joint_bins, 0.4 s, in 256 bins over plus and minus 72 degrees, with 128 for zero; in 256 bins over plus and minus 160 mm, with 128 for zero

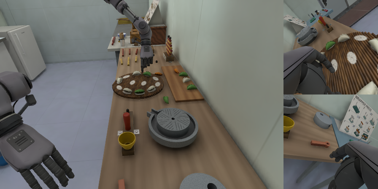R joints -25 5 119 3 -57 3, 342 -291 108, 0 0 -100, 100 0 0, 96, tips 15 -12 123, 26 105 124, 5 106 125, -16 106 122, -40 102 103. L joints -39 61 104 97 -41 -76, 231 431 74, -3 -3 -100, -49 87 -1, 28, tips 15 -16 124, 23 -74 126, 5 -43 74, -11 -40 66, -27 -38 59. Torso joints 589. Base. Camera 677 -385 483, -42 73 -54, 88 47 -4

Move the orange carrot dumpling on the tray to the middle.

128 128 128 128 128 128 255 128 128 128 128 128 128 128 128 128 128 128 128 128 128 128 161 116 94 126 103 116 62 128 127 128 128 130 128 128 128 129 128 128 129 128 128 129 128 128 128 128
